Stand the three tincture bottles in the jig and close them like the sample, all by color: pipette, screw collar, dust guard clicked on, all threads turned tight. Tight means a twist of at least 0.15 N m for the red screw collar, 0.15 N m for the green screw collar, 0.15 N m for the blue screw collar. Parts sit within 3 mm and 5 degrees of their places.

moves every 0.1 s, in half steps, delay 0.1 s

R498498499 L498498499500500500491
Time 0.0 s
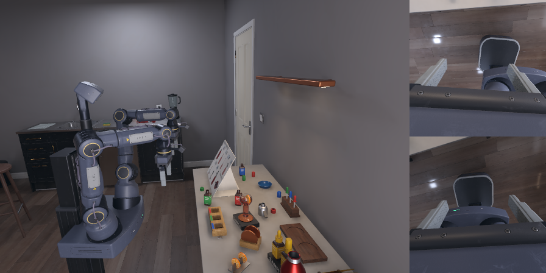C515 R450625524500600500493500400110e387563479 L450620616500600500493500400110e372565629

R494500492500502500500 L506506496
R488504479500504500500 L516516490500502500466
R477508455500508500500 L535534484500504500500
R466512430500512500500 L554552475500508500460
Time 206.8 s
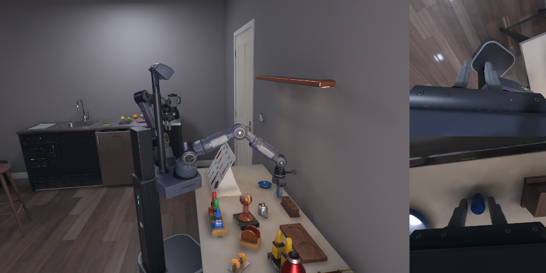C515 R612698610500600500506500400024e549593619 L418622769501600500591500458025e386544700

hold
hold
hold
R498482499
R496462498500504500500
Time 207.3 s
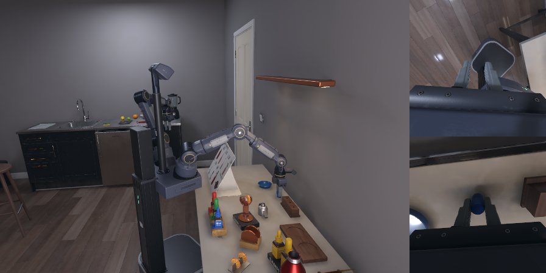C515 R612698610500600500506500400023e549593619 L418622769501600500591500458025e386544700

R491432495500512500500
R480412492500518500500
R463404485500522500500
R445410476500524500500e449420498
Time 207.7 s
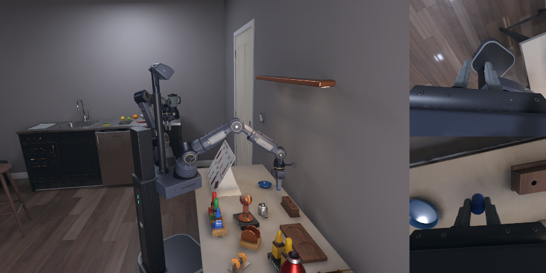C515 R608680608500600500494500400023e542579618 L418622769500600500591500458025e386544700

R429426467500526500500
R416442463502524501500
R409460459501524503500
R405472457499524502500
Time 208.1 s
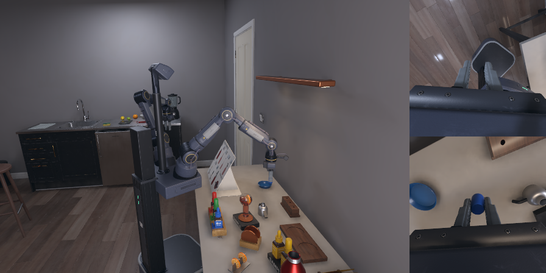C515 R593667602501600501477501403023e532566616 L418622769500600500591500458025e386543700

R403480456499524502500
R404486454500522500500
R404488450500524500500
R406488446500524500500
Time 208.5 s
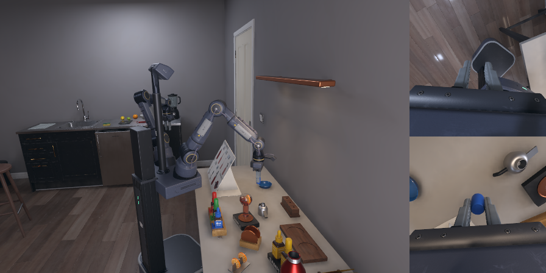C515 R572664592501600500460500408023e517554610 L418622770500600500591500458025e386543701

R409488441499524502500
R411488438499524502500
R415488433500524500500
R420488429500524500500
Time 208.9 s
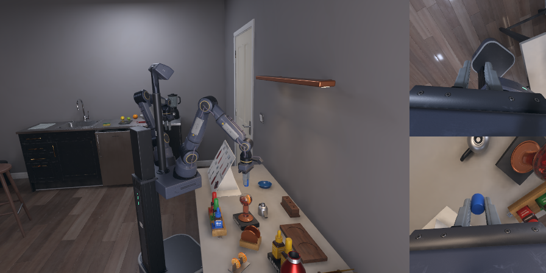C515 R550661577501600500442501419023e500547601 L418622769501600500591500458025e386543701

R422488425499524502500
R427490424499522502500
R430490418500522500500
R433490416500524500500
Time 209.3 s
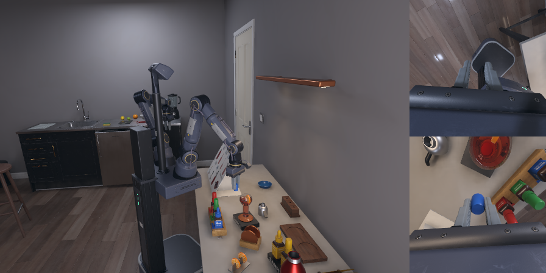C515 R534659560501600500428501430023e491545596 L418622769501600500591500458025e386543701

R434490414499524502500
R437490413499524502500
R439494414500524500500
R441500419500522500500
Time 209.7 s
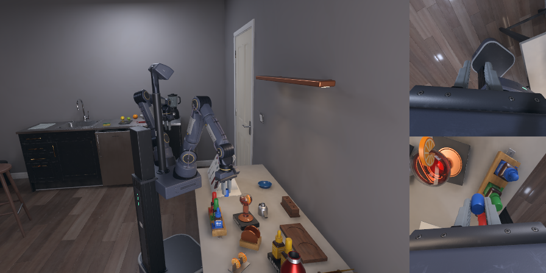C515 R521657543500600501418501443023e494546596 L418622769501600500591499458025e386543701

R446506427499520502500
R460512443499516502500
R476518467498510499500
R489520487
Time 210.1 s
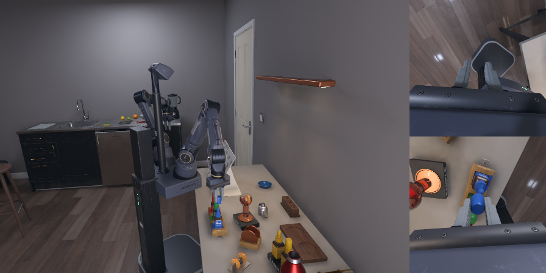C515 R511659529500600500411500455023e507553592 L418622769501600500591500458025e386543701

R496512498500502500500
R499502502
hold
hold
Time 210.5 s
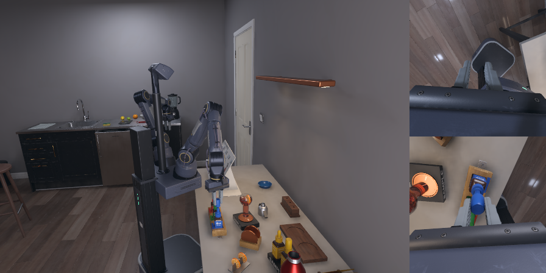C515 R510661528500600500410500456023e509555590 L418622769501600500591500458025e386543701

hold
hold
R502500501
hold
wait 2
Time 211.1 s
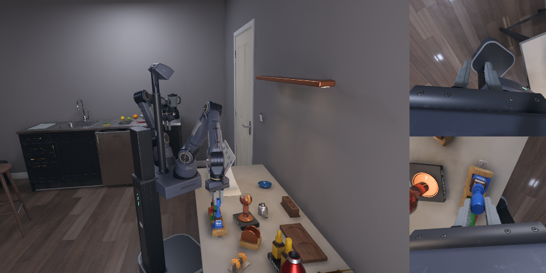C515 R511661528500600500410500456023e509555590 L418622769501600500591500458025e386543701

R499512502
R497526501
R497536501
R499538502
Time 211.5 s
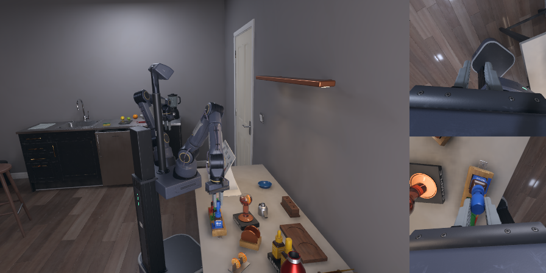C515 R511666528500600501410500456023e512557588 L418622769501600500591500458025e386543701

R499534502
R500528500
R498522499
R497524501
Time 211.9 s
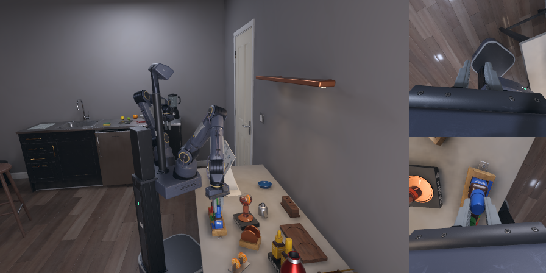C515 R511671528501600500410500456023e515560585 L418622770501600500591499458025e386543701

hold
hold
R497506501
R497496501
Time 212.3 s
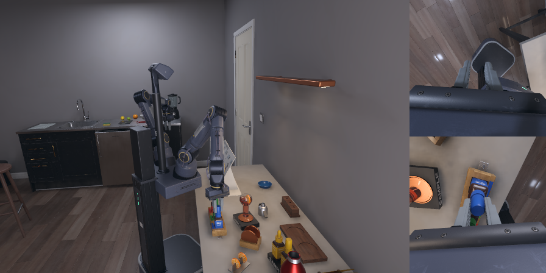C515 R511672528500600500410500456023e515560585 L418622770501600500591499458025e386543701

R497486501
R499480502
hold
R499492502
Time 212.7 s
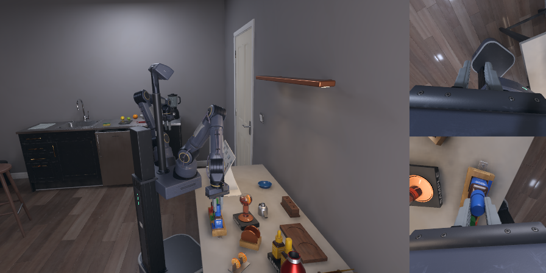C515 R511670528500600500410500456023e514559586 L418622769501600500591500458025e386544700

hold
hold
R499504502
R499510502
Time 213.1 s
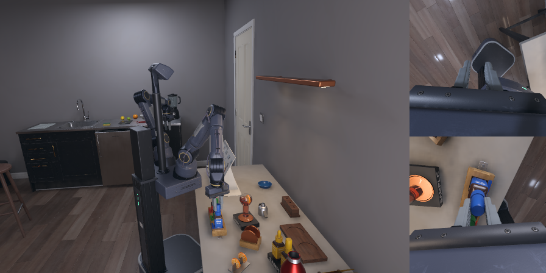C515 R511670528500600500410500456023e514559586 L418622769501600500591500458025e386543701

R499510502
R500508500500500500511
hold
hold
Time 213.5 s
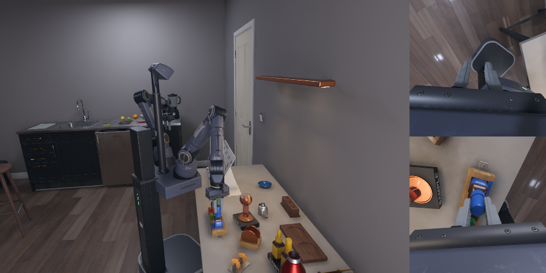C515 R511672528500600500410500456023e515560585 L418622769501600500591500458025e386543701

hold
hold
hold
R499498502
R499486502
